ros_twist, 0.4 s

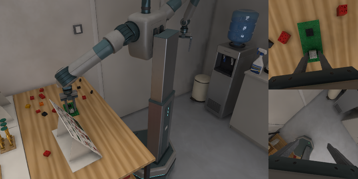R -42 -538 326, 0 0 -100, -95 -31 0, 128. L 453 447 31, 0 0 -100, -50 -86 0, 43. Base. Camera -672 1251 1030, 46 -71 -53, -84 -55 0

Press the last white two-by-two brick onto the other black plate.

right_twist: {linear: {x: 0.000, y: 0.000, z: 0.000}, angular: {x: 0.00, y: 0.00, z: 0.00}}
right_gripper: {position: 0.128}
left_twist: {linear: {x: 0.002, y: 0.002, z: 0.068}, angular: {x: 0.00, y: 0.00, z: 0.00}}
left_gripper: {position: 0.043}
cmd_vel: {linear: {x: 0.000, y: 0.000}, angular: {z: 0.000}}
